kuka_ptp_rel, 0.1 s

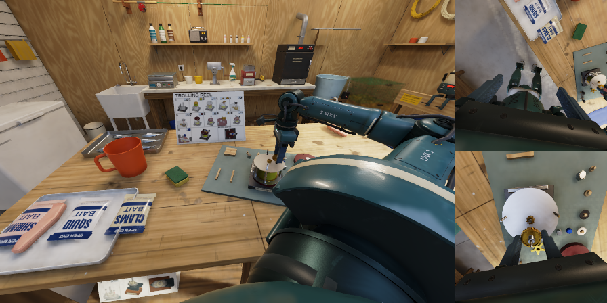R joints 86 110 -81 111 -86 94 -37, 261 -540 147, -1 1 -100, 62 -79 -1, 41. L joints 160 3 -121 63 -20 108 -130, 352 19 512, 0 0 -100, 0 -100 0, 110. Torso joints 448. Base. Head -47 35. Camera 89 -65 493, 55 -60 -57, -74 -68 0

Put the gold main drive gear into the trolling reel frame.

R: PTP_REL {A1 -0.17, A2 0.04, A3 -0.32, A4 0.04, A5 -0.11, A6 -0.47, A7 -0.02}
R: GRIP(35.0)
